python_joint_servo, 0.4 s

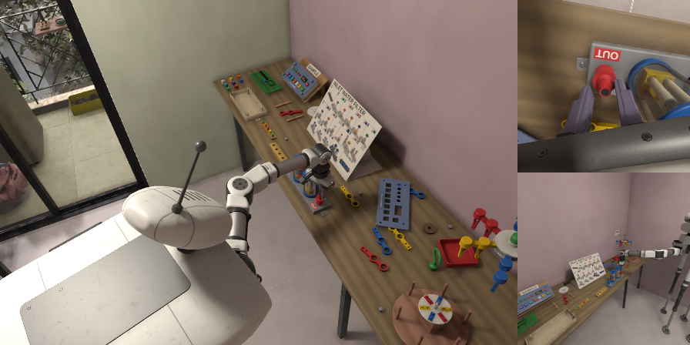R joints -59 93 99 66 84 82 165, 818 285 94, 1 1 -100, -14 99 1, 28. Torso joints 668. Base. Camera 48 -523 1334, 37 61 -70, 80 -59 -10
arm.servo_j([-1.026, 1.621, 1.736, 1.155, 1.471, 1.432, 2.883])
arm.gripper.move(0.028)
torso.move(0.668)
base.move(0.000, 0.000, 0.000)

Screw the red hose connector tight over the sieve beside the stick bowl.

arm.servo_j([-1.019, 1.627, 1.747, 1.145, 1.462, 1.431, 2.563])
